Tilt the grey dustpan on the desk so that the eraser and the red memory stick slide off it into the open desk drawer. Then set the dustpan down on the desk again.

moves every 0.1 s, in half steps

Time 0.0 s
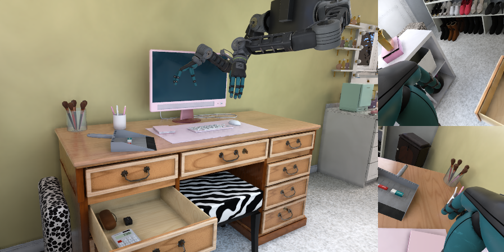C512 R493526660498599487400498497096t515488623i521606624m504606625r487607622e575501735 L546527558487599508504492600096t515512623i521394624m504394625r487393622e630465533

Lt500499500i500501500m500501500r500501500
R505498497500496500500 L507492493502504499500t500489501i500512501m500512500r500512500
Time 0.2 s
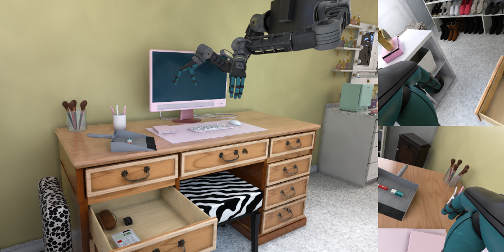C512 R493526660498599487400498497096t515488623i521606624m504606625r487607622e575501735 L546527558488599509504492600096t515511623i521396625m504395625r487394622e630465533

R513494491500490500500 L517482483504508499500t500488501i500514501
R527490479500482500500 L531464464508516501500t500486501i500513500m500512500r500511500
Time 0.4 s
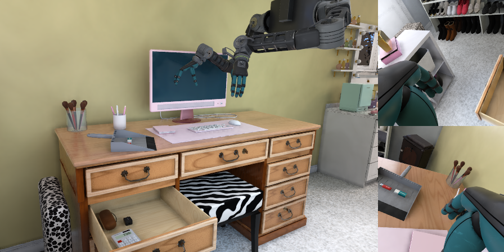C512 R494525659499599487400498492096t515488623i521606624m504606625r487607622e575501736 L548525556488599511507490599080t515501624i521407625m504405625r488404622e632464531

R537484469500474500500 L545448449513526501500t500487500i500512500m500512500r500512500
R545480460500466500500 L557436435517532500500t500488500i500512500m500512500r500512500
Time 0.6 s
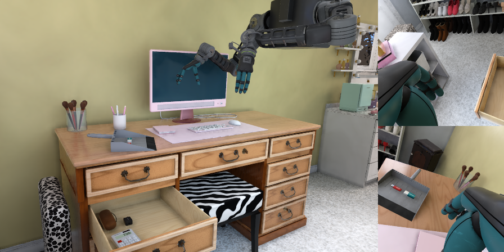C512 R499524655500599487402498482096t515488623i521606624m504606625r487607622e575501737 L553519551489598517517485597064t515493624i521415625m504412625r488412622e640461526

R549478455500462500500 L563430430518534502500t500488500i500511500m500512500r500512500e617444444
R552478456500460500500 L563434430520536503500t500496500i500505500m500505500r500505500
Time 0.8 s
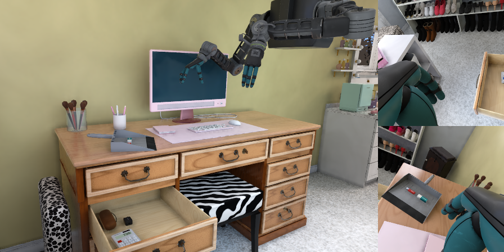C512 R504521651502599487405498469096t515488623i521606624m504606625r487607622e575500738 L560512544491597524529479593051t515486625i521422625m504419625r488419622e652456520

R554478455500460500500 L560438433519536506500t500497500i500503500m500505500r500505500
R554478455500460500500 L558446437520536508500t500497500m500504500r500504500
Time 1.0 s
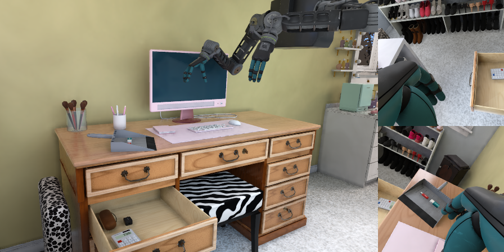C512 R510519646503599488410498456096t515488623i521606624m504606625r487607622e574499739 L566506538492595532541474587048t515486624i521423625m504421625r488421622e665451517

R552476456500460500500 L556452438520536511500t500501500m500501500
R552476456499460498500 L556458438518536514500t500494499i500505499m500502499
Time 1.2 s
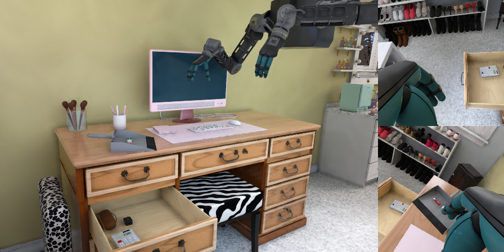C512 R515517642505599489418498444096t515488623i521606624m504606625r487607622e572498739 L572501532493592539553471579047t515485624i521423625m504423625r488423622e676447516

R552476456499462498500 L555464439517534517500t500499500i500501500m500501500
R554478455500462500500 L553468440517534520500t500494500i500503500m500503500
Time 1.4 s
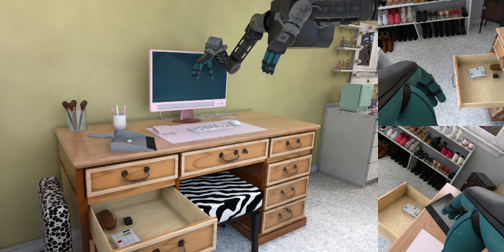C512 R520514637507599489426498433096t515488623i521606624m504606625r487607622e570497738 L577498526492589545564470571043t515482624i521425625m504424625r488423622e687443517

R552478453500460500500 L552472441517532520500t500501500i500498500m500500501
R550478457500462500500 L550476442515532521500i500498500m500499500
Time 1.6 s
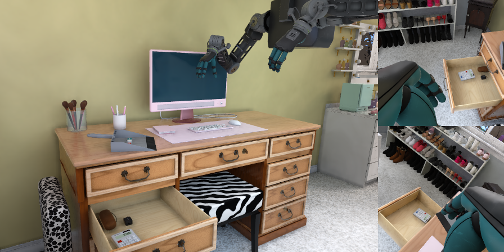C512 R525513634508599490433498425096t515488623i521606624m504606625r487607622e568497737 L581495522491587549572471564040t515481624i521426625m504425625r488423622e695440519

R547478459499464498500 L548480446512530521500m500499500
R540482467500470500500 L539484455510526517500
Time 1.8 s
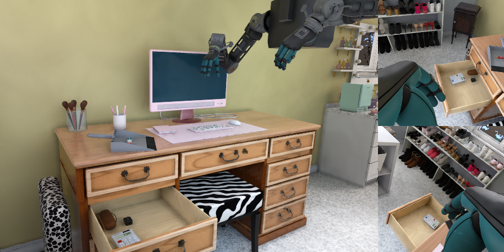C512 R531510629509599491446498416096t515488623i521606624m504606625r487607622e565496735 L588493515491583555582475552044t515483624i521424625m504424625r488423622e700438520

R529488475500478500500 L528488468508518514500
R517492486500486500500 L516494481504512509500
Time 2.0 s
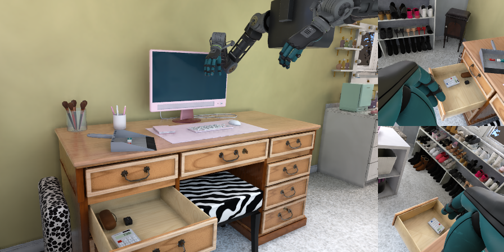C512 R533509627510599492452498412096t515488623i521606624m504606625r487607622e564496733 L590492512490581557585477547044t515483624i521424625m504424625r488423622e702437521

hold
R502500499
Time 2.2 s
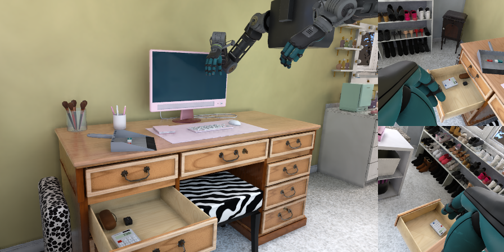C512 R534509626510599492453498412096t515488623i521606624m504606625r487607622e563496732 L591491512490581558586478546044t515483624i521424625m504424625r488423622e703436521

L501500502
hold
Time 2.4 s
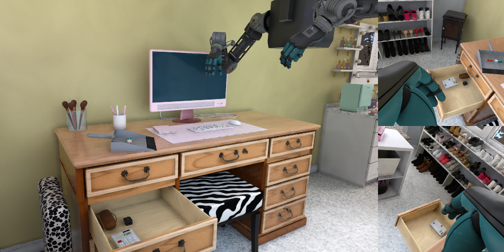C512 R534509626510599492453498412096t515488623i521606624m504606625r487607622e563496732 L591491512490581558586478546044t515483624i521424625m504424625r488423622e703436521

hold
B502500495
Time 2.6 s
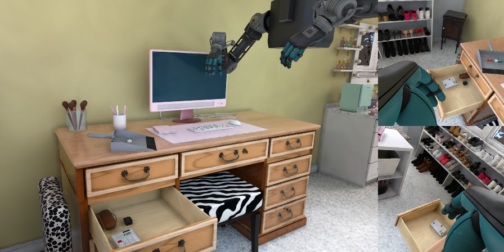C512 R534509627510599492453498412096t515488623i521606624m504606625r487607622e563496732 L591491512490581558586478545044t515483624i521424625m504424625r488423622e703436521

B505500488
B509500479
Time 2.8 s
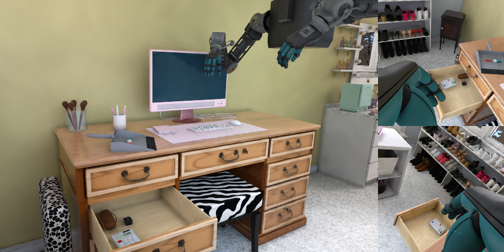C512 R533509628510599492452498412096t515488623i521606624m504606625r487607622e564496733 L588491512491581558587478544044t515483624i521424625m504424625r488423622e700436520

B513500471
B516501463
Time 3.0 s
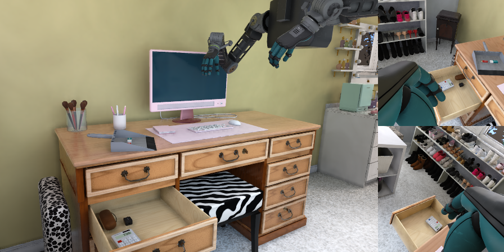C512 R529509632509599491448498415096t515488623i521606624m504606625r487607622e565496735 L578491514494581558589478540044t515483624i521424625m504424625r488423622e693436517

B520501455
B524502448
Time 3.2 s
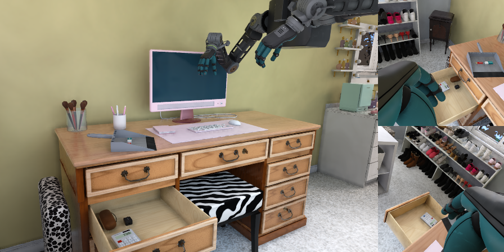C512 R525509637509599491442498419096t515488623i521606624m504606625r487607622e567496737 L566491516498581558591478534044t515483624i521424625m504424625r488423622e682436512

B528503441
B531505434
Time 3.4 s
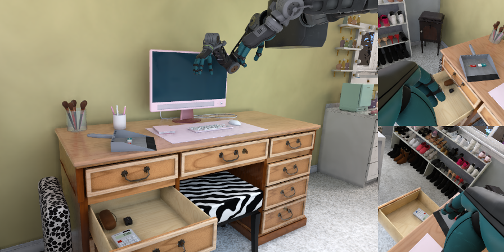C512 R519509644508599490435497424096t515488623i521606624m504606625r487607622e569496740 L550491520503581558594478526044t515483624i521424625m504424625r488423622e665436506

B534506429
B536509424
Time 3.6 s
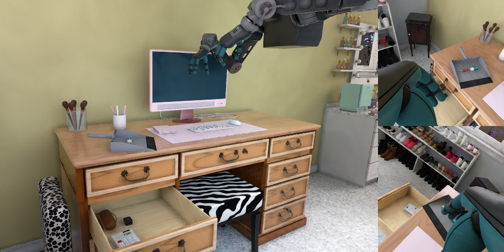C512 R513509652507599489428497431096t515488623i521606624m504606625r487607622e573496743 L531491526509581558596478516044t515483624i521424625m504424625r488423622e645436501

B539512420
B540515416
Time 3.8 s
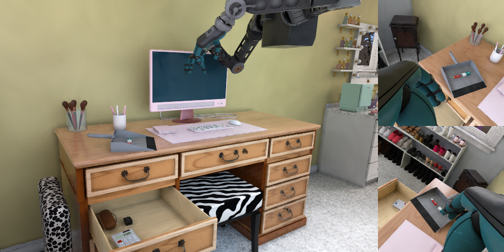C512 R508509661506599488420497440096t515488623i521606624m504606625r487607622e578496744 L511491533516581556597478505044t515483624i521424625m504424625r488423622e622436495

B541517414
B541520412
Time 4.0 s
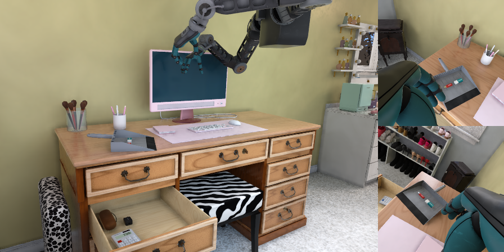C512 R503509670504599488413497450096t515488623i521606624m504606625r487607622e583496744 L491491543522581554597478493044t515483624i521424625m504424625r488423622e597436492

B541524411
B539527411
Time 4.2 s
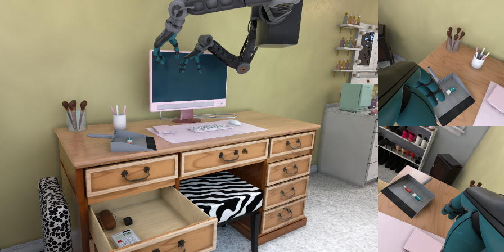C512 R501509678503599487408497461096t515488623i521606624m504606625r487607622e589496742 L472491554529581551596478480044t515483624i521424625m504424625r488423622e571436490

L500500500 B537528411
B535529413
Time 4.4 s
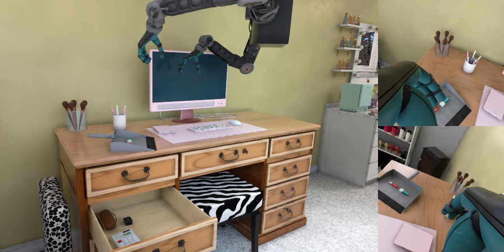C512 R500509686501599487404497473096t515488623i521606624m504606625r487607622e595496739 L456491566535581547592478469044t515483624i521424625m504424625r488423622e546436491

B531531415
B527531419
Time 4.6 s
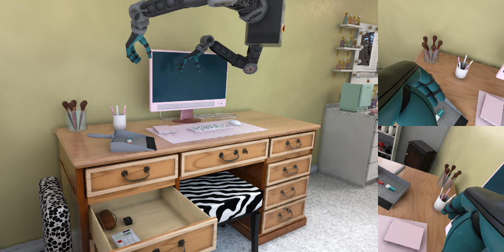C512 R500509692499599487401497485096t515488623i521606624m504606625r487607622e601496734 L442491579541581542588478458044t515483624i521424625m504424625r488423622e522436494

B524530422
B521529427
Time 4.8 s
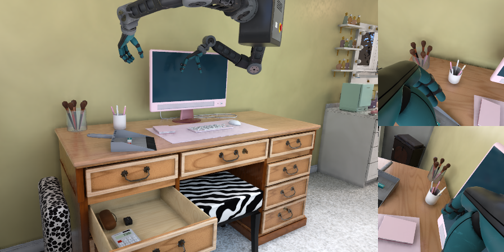C512 R501509697498599487400497493096t515488623i521606624m504606625r487607622e607496728 L434491588544581539584478451044t515483624i521424625m504424625r488423622e502436498

B518528432
B514526439
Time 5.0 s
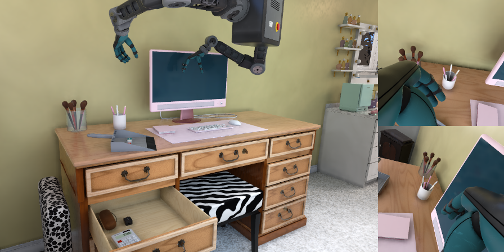C512 R504509702497599487400497505096t515488623i521606624m504606625r487607622e612496721 L425491602548581533578478441044t515483624i521424625m504424625r488423622e484436503

B511523445
B509519452
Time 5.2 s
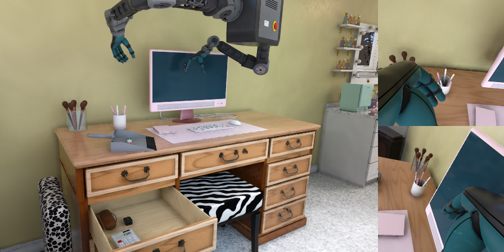C512 R507509704496599488401498513096t515488623i521606624m504606625r487607622e616496715 L420491611551581529573478435044t515483624i521424625m504424625r488423622e471436508

B507516460
B504513468
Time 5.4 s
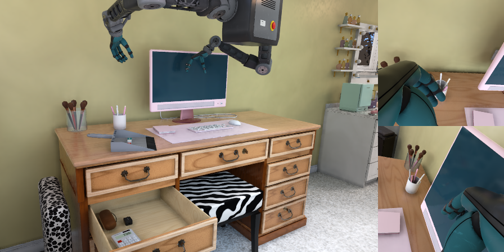C512 R510509706495599488402497518096t515488623i521606624m504606625r487607622e619496711 L418491617552581527569478431044t515483624i521424625m504424625r488423622e462436513

B503510476
B502505484
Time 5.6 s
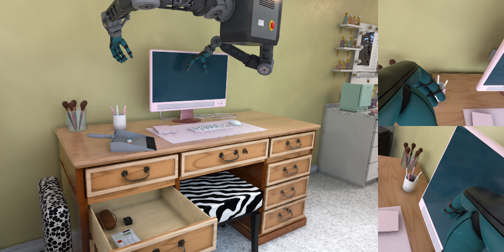C512 R511509707495599488402498521096t515488623i521606624m504606625r487607622e621496708 L416491621553581525567478429044t515483624i521424625m504424625r488423622e457436515

hold
hold
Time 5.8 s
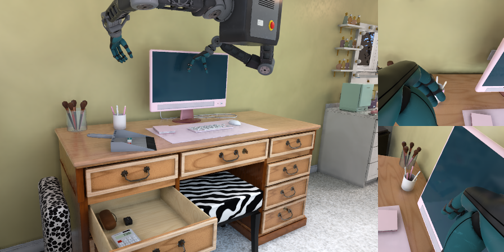C512 R512509707495599488402498522096t515488623i521606624m504606625r487607622e622496707 L417491622553581525567478429044t515483624i521424625m504424625r488423622e455436517

hold
hold
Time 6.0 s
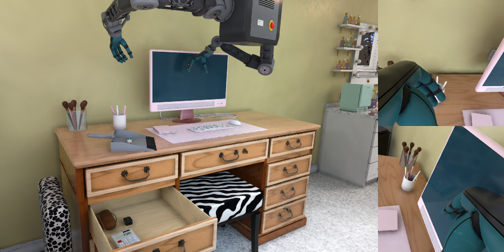C512 R512509707495599488402498522096t515488623i521606624m504606625r487607622e621496707 L417491622553581525567478429044t515483624i521424625m504424625r488423622e456436517

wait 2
R500504500 L500504500
R500512500e500512500 L500510500e500512500
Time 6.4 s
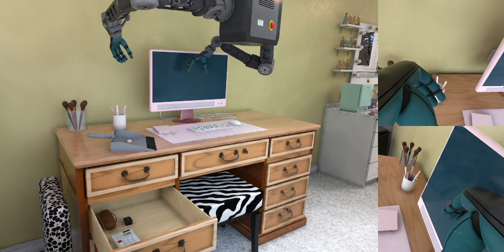C512 R512509707495599488402498522096t515488623i521606624m504606625r487607622e621496707 L417492622553581525567478429044t515483624i521424625m504424625r488423622e455436517

R500520500e500522500 L500520500e500522500
R500530500e498532501 L500530500e500532500
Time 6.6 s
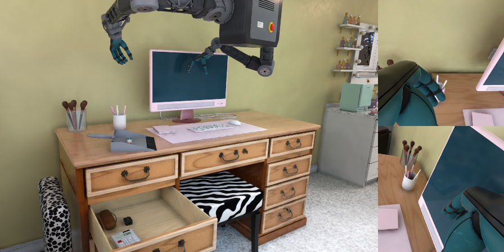C512 R512512707495599488402498522096t515488623i521606624m504606625r487607622e622498707 L417494622553581525567478429044t515483624i521424625m504424625r488423622e455438517

R500536500e500538500 L500536500e500538500
R500546500e502544499 L500546500e500544500
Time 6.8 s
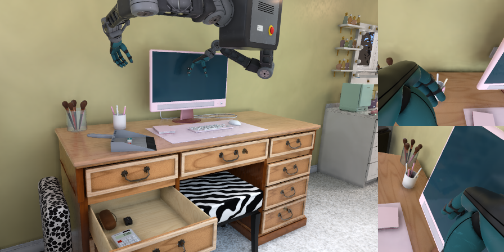C512 R512516707495599488402498522096t515488623i521606624m504606625r487607622e621502707 L416498622553581525567478429044t515483624i521424625m504424625r488423622e455442517

R500552500e503546498 L500554500e500546500
R500554500e503546498 L500554500e498546501
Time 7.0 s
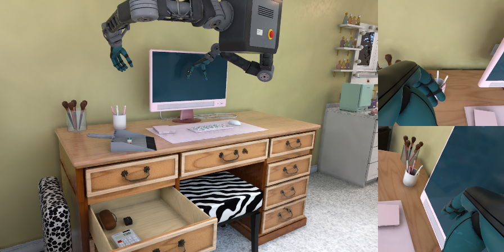C512 R512520707495599488402497522096t515488623i521606624m504606625r487607622e622507707 L417503622553581525567478429044t515483624i521424625m504424625r488423622e455447517

R500552500e502546499 L500550500e500546500
R500546500e500544500 L500544500e500544500
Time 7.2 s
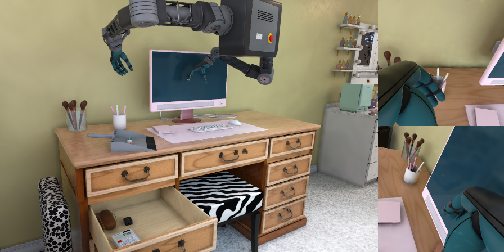C512 R512525707495599488402498522096t515488623i521606624m504606625r487607622e622511706 L417508622553581525567478429044t515483624i521424625m504424625r488423622e455451517

R500542500e500544500 L500544500e500544500
R500542500e500544500 L500544500e500544500
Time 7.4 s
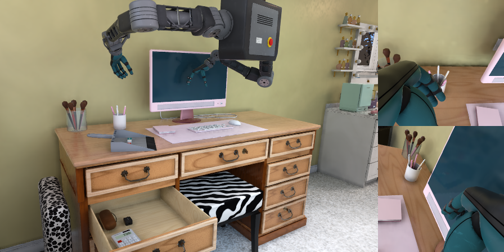C512 R512531707495599488402498522096t515488623i521606624m504606625r487607622e622516706 L416514622553581525567478429044t515483624i521424625m504424625r488423622e455456517

R500542500e500544500 L500544500e500544500
R500544500e500544500 L500544500e500544500
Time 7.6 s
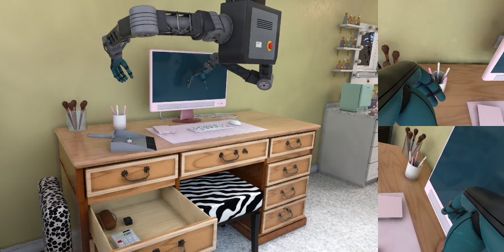C512 R512535707495599488402498522096t515488623i521606624m504606625r487607622e622520706 L417518622553581525567478429044t515483624i521424625m504424625r488423622e455460517

R500542500e500544500 L500542500e500544500
R500546500e500544500 L500544500e500544500
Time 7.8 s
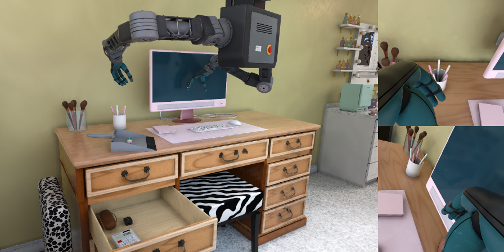C512 R512540707495599488402498522096t515488623i521606624m504606625r487607622e622525706 L417523622553581525567478429044t515483624i521424625m504424625r488423622e455465517

R500544500e500544500 L500542500e500544500
R500542500e500544500 L500542500e500544500
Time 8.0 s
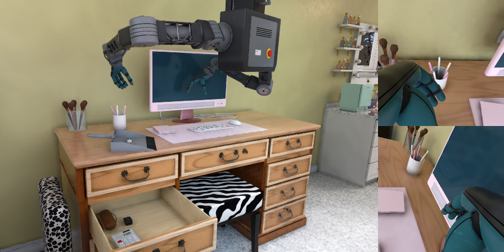C512 R512545707495599488402498522096t515488623i521606624m504606625r487607622e622529706 L416527622553581525567478429044t515483624i521424625m504424625r488423622e455469517

R500540500e500542500 L500542500e500542500
R500540500e500542500 L500542500e500540500
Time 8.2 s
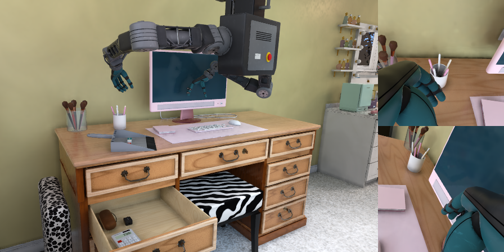C512 R512548707495599488402498522096t515488623i521606624m504606625r487607622e622533706 L416531622553581525567478429044t515483624i521424625m504424625r488423622e455474517

R500544500e500542500 L500544500e500542500
R500544500e500544500 L500542500e500544500
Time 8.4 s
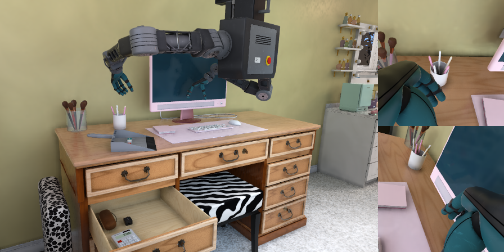C512 R512553707495599488402498522096t515488623i521606624m504606625r487607622e622538706 L416536622553581525567478429044t515483624i521424625m504424625r488423622e455478517

R500546500e500544500 L502546499e500544500
R500542500e500544500 L500540500e500544500
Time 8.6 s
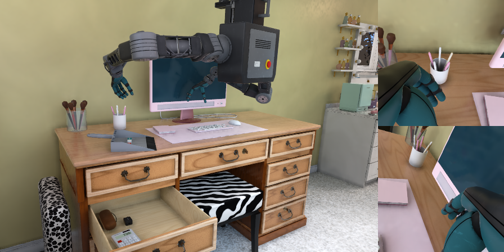C512 R512556707495599488402498522096t515488623i521606624m504606625r487607622e622542706 L417539622553581525567478429044t515483624i521424625m504424625r488423622e455482517

R500542500e500542500 L500542500e500544500
R500542500e500542500 L500544500e500542500
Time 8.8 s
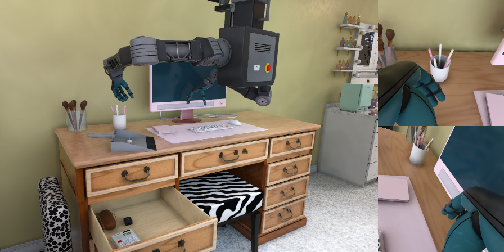C512 R512562707495599488402498522096t515488623i521606624m504606625r487607622e622547706 L417544622553581525567478429044t515483624i521424625m504424625r488423622e455487517

R500542500e500542500 L501542502e500542500
R500540500e500542500 L500540500e500542500
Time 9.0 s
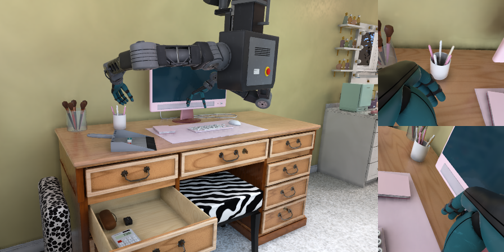C512 R512566707495599488402498522096t515488623i521606624m504606625r487607622e622551706 L417548622553581525567478429044t515483624i521424625m504424625r488423622e455491517

R500540500e500542500 L500542500e500542500
R500542500e501542502 L500542500e500542500
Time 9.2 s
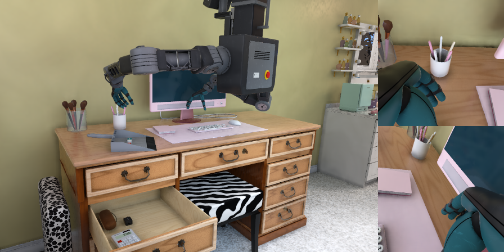C512 R512570707495599488402498522096t515488623i521606624m504606625r487607622e622555706 L417553622553581525567478429044t515483624i521424625m504424625r488423622e455495517

R500544500e501544502 L500542500e500542500
R500544500e500544500 L500544500e500544500
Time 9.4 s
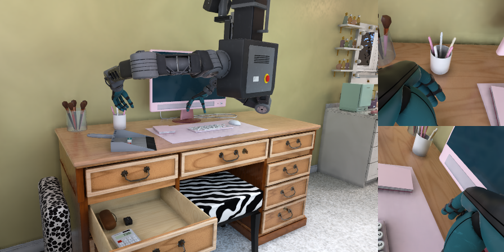C512 R512575707495599488402498522096t515488623i521606624m504606625r487607622e622559707 L417557622553581525567478429044t515483624i521424625m504424625r488423622e455500517

R500540500e498544501 L500540500e500544500
R500534500e497542502 L500534500e500542500
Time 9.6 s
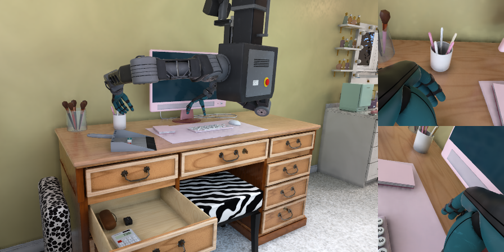C512 R512579707495599488402498522096t515488623i521606624m504606625r487607622e622564707 L417561622553581525567478429044t515483624i521424625m504424625r488423622e455504517

R500524500e495536503 L500524500e502534499
R500516500e497522502 L498514501e500520500
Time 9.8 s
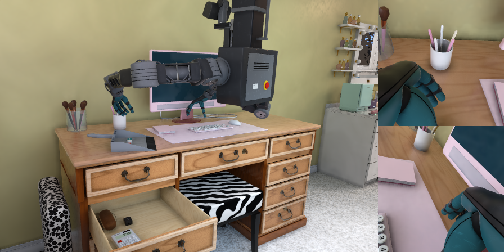C512 R512581707495599488402498522096t515488623i521606624m504606625r487607622e621568707 L417564622553581525567478429044t515483624i521424625m504424625r488423622e455508517

hold
L500502500
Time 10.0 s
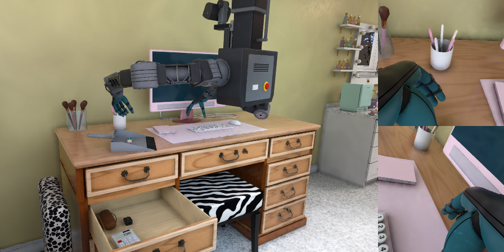C512 R512581707495599488402498522096t515488623i521606624m504606625r487607622e621569707 L416564622553581525567478429044t515483624i521424625m504424625r488423622e455509517

hold
hold
